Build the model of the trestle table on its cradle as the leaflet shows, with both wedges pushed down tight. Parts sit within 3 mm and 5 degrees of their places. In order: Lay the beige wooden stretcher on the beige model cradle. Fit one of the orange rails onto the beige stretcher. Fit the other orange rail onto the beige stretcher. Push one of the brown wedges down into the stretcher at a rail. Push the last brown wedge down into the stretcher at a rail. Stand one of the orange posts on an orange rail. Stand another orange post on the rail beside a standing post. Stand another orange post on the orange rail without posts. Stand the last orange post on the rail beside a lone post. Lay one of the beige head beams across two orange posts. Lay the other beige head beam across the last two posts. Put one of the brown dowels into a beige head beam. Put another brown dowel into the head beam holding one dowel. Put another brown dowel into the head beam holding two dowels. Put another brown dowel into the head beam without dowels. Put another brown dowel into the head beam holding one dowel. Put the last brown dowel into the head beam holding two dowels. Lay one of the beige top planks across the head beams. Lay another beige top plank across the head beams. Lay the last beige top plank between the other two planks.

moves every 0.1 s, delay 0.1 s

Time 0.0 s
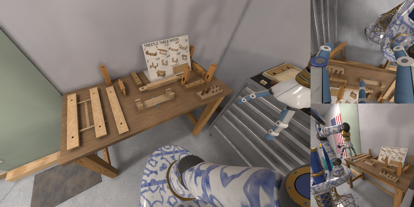C550 R592584306500600500401500485142t500418647i571541647m429541647e540533245

hold
R500499502500501500500
R500494507500504498500
R500487517499509495500
R498480529499514493500e491493529
R497477542500519492500e489493540
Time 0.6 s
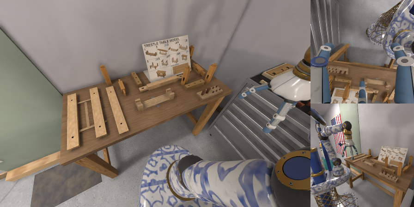C550 R592580311505600499400505495142t500418647i571541647m429541647e539533249

R494478554501523491500e491495549
R491483566502526491500
R488492575503527492500
R486503580504527495500e504510565
R485515580506527498500e511516563
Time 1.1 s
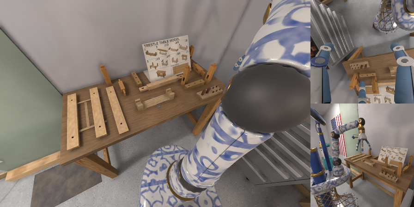C550 R588571345519598496411519540142t500418647i571541647m429541647e535531278

R487525575507527502500e516521559
R487531569507525505500e520525553
R490534559506524507500e522526545
R494533547505522509500e521526536
R495528536505518509500e519523527
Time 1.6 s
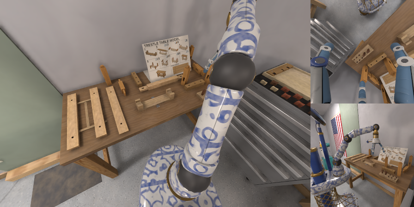C550 R580586382509599496440509579142t500418647i571541647m429541647e544544310

R497521525504514507500e515518517
R499513515503509505500e510511510
R500506507502505503500e505504504
Re502500500
R500499500500500500500
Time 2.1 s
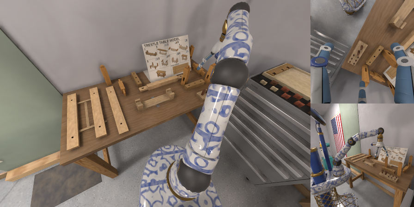C550 R579594393499600500456500590142t500418647i571541647m429541647e551553319

hold
R500500500
B502501505
B509504519
B517508536
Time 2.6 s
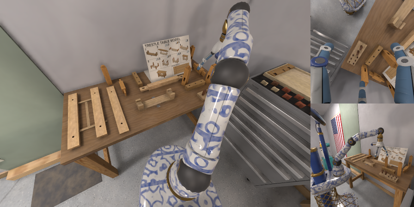C550 R579594393499600500456500590142t500418647i571541647m429541647e551553319

B522512549
B526514558
B528514561
B526513558
B522512550
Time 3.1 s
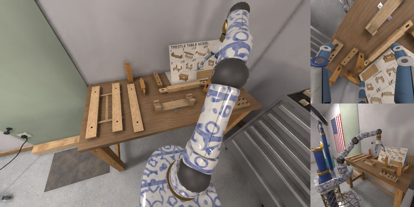C550 R579594392499600499456500590142t500418647i571541647m429541647e553553317

B516509536
B509504518
hold
hold
hold
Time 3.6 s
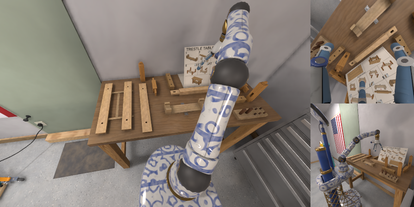C550 R579594392499600500456500590142t500418647i571541647m429541647e551553320

hold
hold
hold
hold
R499510505500502500500t500504500i497498500m503498500
R498523512500505500500t500509500i492495500m508495500
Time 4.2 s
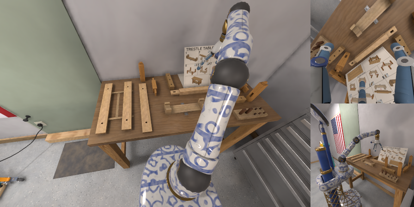C550 R579594392499600500456500590142t500418647i571541647m429541647e551553320

R498535519500508500500t500512500i490494500m510494500
R497544524500510500500t500510500i491495500m509495500
R496550527501511500500t500507500i491495500m509495500
R496553528501512499500t500505500i491495500m509495500
R497552525501511499500t500505500i491495500m509495500
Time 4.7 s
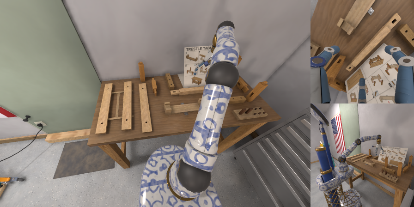C550 R578615403499600499471501596117t500433647i558533647m442533647e551560327

R498549521501509500500t500506500i491495500m509495500
R499544515501506500500t500507500i491495500m509495500
R499539509501504499500t500508500i491495500m510495500
R499530504t500508500i491495500m510495500
R499521501t500508500i496498500m504498500
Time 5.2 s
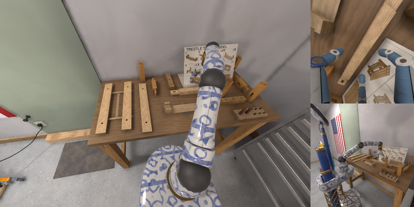C550 R576641413500600499486501599090t500443647i544526647m456525647e551573336

R500511500t500508500i496497500m504497500
R500503500t500508500
Rt500504500
Rt500501499
Rt500504499i494497499m506497499
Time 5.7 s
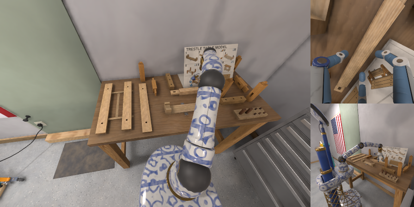C550 R576647413500600500486500599072t500454647i538521647m463521647e551573337

Rt500503500i499500500m500500499
R500504500m499501500
R500511500500500501500
R501515500
R501515500
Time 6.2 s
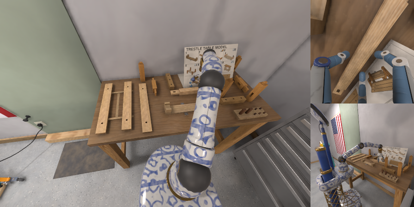C550 R576650413499600500486500599068t500457647i536521647m463521647e551574337

R500511500
hold
hold
hold
R500500500
Rt500510500i491495500m509495500
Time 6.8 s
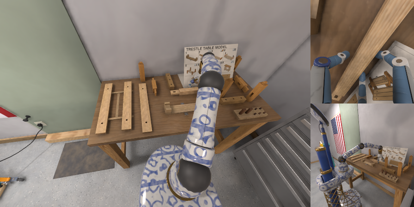C550 R576654413499600500486500599069t500457647i537521647m463521647e552575338

Rt500514500i490494500m510494500
hold
Ri495497500m505497500
Rt500507499i494496498m506495499
Rt500510498i493494497m507494498
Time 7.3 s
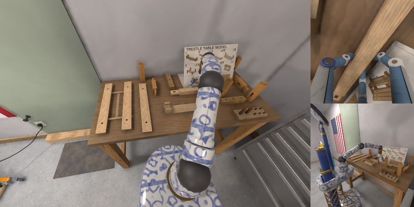C550 R576654413499600500486500599048t500468647i528517647m472517647e552575338

Rt500513497i492492497m508492498
Rt500515495i494491497m507491497
R500500500501500501500t500517494i495490497m505490496
Rt500518493i497489498m503489496
R500500500500500500500
hold
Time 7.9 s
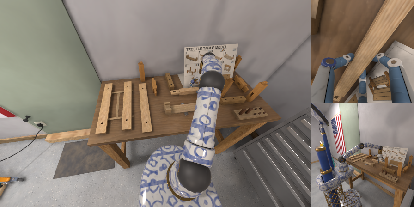C550 R576654414498600501486499599043t500470647i525516646m475516646e552575338

hold
R500488500
R498475499501500500500
R486466493503500501500
R473463487505500501500
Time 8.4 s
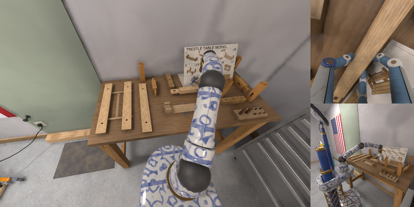C550 R576649413499600501486499599043t500470647i525516647m475516646e552573336

R463462482507500501500
R459465478508500502500
R462472474508499502500
R467480471506500501500
R475489469503500501500
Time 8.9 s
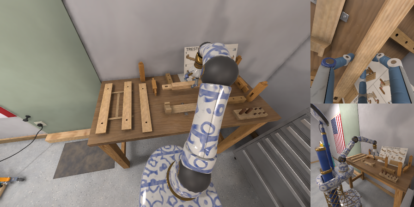C550 R557631403496599515486485598043t500470647i525516647m475516646e542548317

R483496469502500501500
R489501471
R493503473
R495505476
R496506477
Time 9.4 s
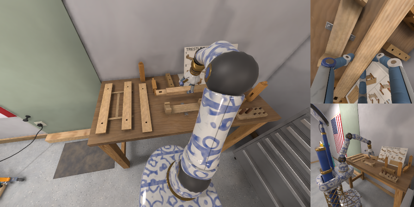C550 R548629387496598520486480597043t500470647i525516647m475516646e537538300

R496505477
R496505476
R496506477
R497507480
R498509487
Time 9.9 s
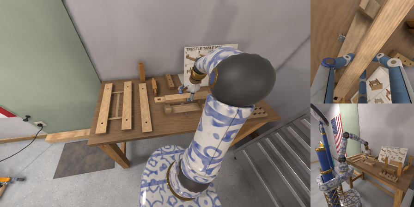C550 R546633374496598520486480597043t500470647i525516647m475516646e535534291

R499510495
R500507499
hold
hold
hold
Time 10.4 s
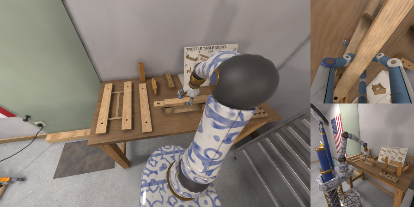C550 R545637370496598519486480597043t500470647i525516647m475516646e535534290

R500503500499499501500
R501506499498498501500
R501506499498499501500
R500504499
hold
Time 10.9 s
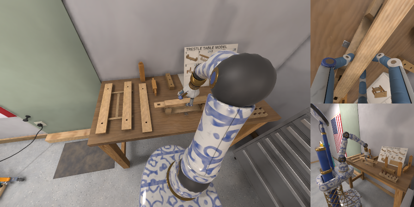C550 R545639370494598517485482597043t500470647i525516647m475516646e535534292

R500500499
R501499498
R501499497
R500501498498500500500
R500503500496500499500
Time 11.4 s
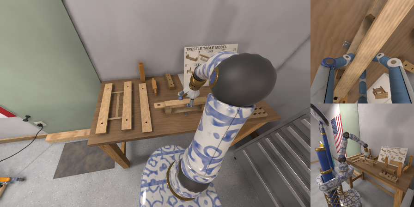C550 R546639369494598517485482597043t500470647i525516647m475516646e535534292

R500505501494500499500t500503499i503497500m498498501
R500506502492500499500t500504499i504496500m496496502
R500507503490500498500t500505498i506494499m496494502
R500507503489500498500t500507497i506491499m496491501
R500504502493500499500t500509497i504489499m498489500
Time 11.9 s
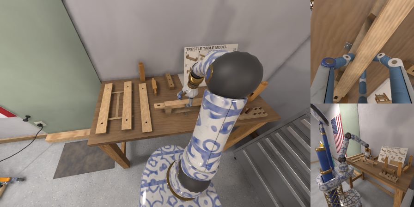C550 R545642370496600504485495599047t500469647i527518647m473517648e536537299

Rt500512496i501488499m500488497
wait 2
R500501499t500502500i499500500m501500500
Rt500500501i501500500m500500501
Rt500499500i501500500m499500501
Rt500499499i502500500m498500500
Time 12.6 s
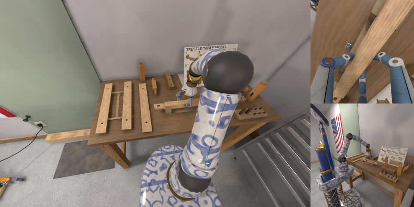C550 R545643371497600498485502599050t500468648i529517647m471517648e536539303

Rt500498499i503500500m498500500
Rt500497500i504500500m497500500
Rt500493500i508503500m491504499
Ri508504499m492504498
Rm495503498
Rt500499500i500501500m500500499
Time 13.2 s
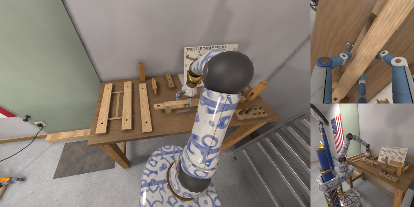C550 R545644371497600498485501599065t500461647i536520647m464520648e536539303

Ri497499500m502499500
hold
hold
Rm501500500
R499494501i499500500
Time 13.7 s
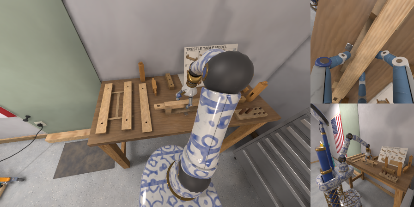C550 R545644371497600498485501599065t500460647i536520646m465520647e536539303

R498483502500502500500
R490477510501509500500
R478479521502521500500
R468481531502529500500
R463481535503533501500
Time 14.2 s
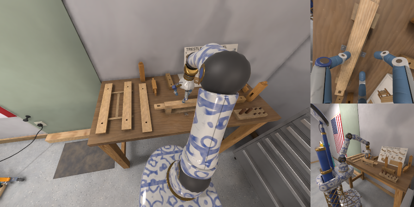C550 R539634377497600501507500600064t500460647i535520646m465520647e534538302

R463484536504534502500
R463489536504534502500
R462495536504535502500
R462501536504535503500
R462507536504535504500
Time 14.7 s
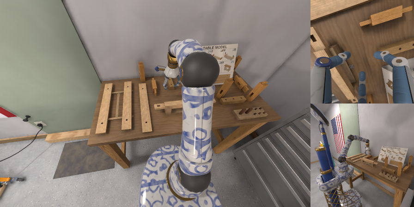C550 R517628397497600508567496574064t500460647i535520646m465520647e524544312

R462513537504534504500
R464518535505533504500
R466521533505531504500
R474523525504524504500
R487523514502513502500
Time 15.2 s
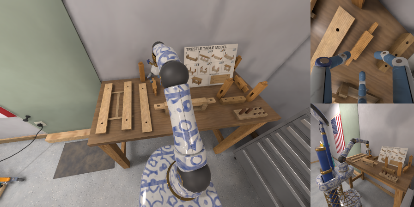C550 R498636416498599515598499521064t500460647i535520646m465520647e512558327

R496517505502505501500
hold
hold
R501500500
hold
R500504500
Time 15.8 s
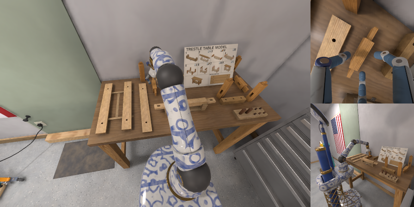C550 R495642419497598517599500513064t500460647i535520646m465520647e509562329

R500511499
R501516499
R501516499
R501511500
R500505500
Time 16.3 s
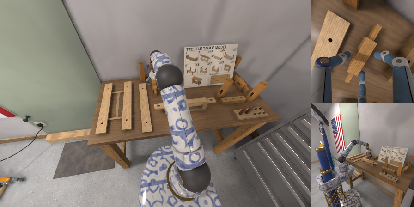C550 R496648418497598517599500513064t500460647i535520646m465520647e509564330

hold
hold
hold
Rt500514500i491495500m509494500
hold
Rt500514500i491495501m510494500
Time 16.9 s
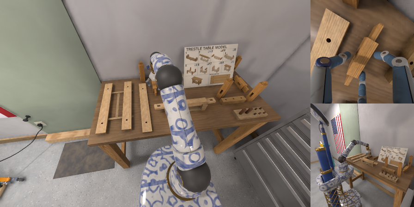C550 R496650418497598517599500513059t500463647i533519646m467519647e508564331

Ri494496500
Rt500510499i494496500m508496500
Rt500513497i492493499m509494499
Rt500516495i491491498m510492497
Rt500517492i491489496m508489495
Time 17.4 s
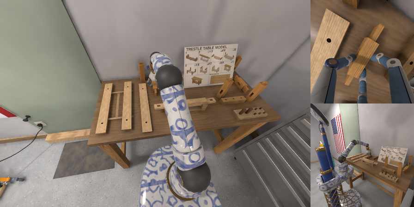C550 R496650418497598517599500513038t500475648i524516648m477516648e509564331

Rt500518491i492487495m504487496
Rt500518490i495486495m501486495
hold
hold
R500487500
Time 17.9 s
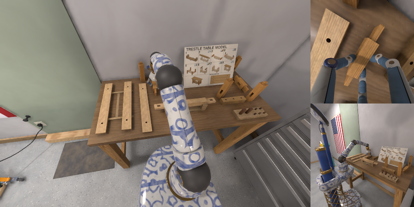C550 R496650418497598517599500513036t500474647i521515647m478514646e509564331

R500474497
R498466481
R496464464
R494464451
R494468445499499500500
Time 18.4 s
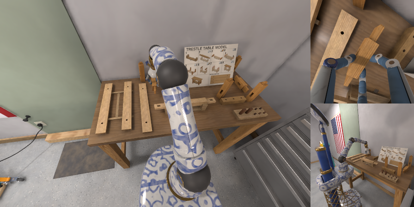C550 R495634408497598518599500513036t500474647i521515647m478514646e509554321

R493476441
R493485439
R493495437
R493505438
R493513444
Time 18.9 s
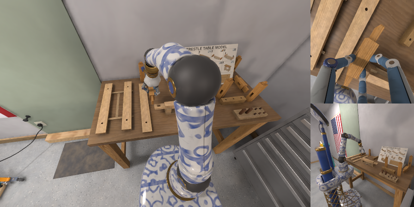C550 R491626375497598518599500514036t500474647i521515647m478514646e515536293

R494518453499499500500
R497522472
R501523490
R504521499
R506515500
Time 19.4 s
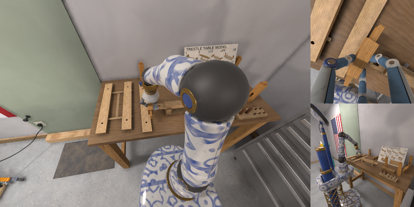C550 R490637358497598518599500515036t500474647i521515647m478514646e519533283

R504507500
hold
hold
hold
R503500500501499500500
R505500500502498500500
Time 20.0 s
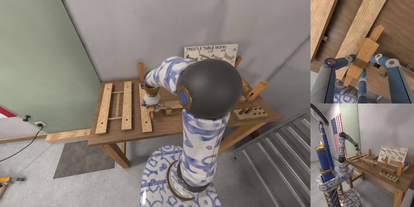C550 R491640358497598518599500515036t500474647i521515647m478514646e518533285

R505500500502498501500
R504500500
R504500500
R503499500
R503499500
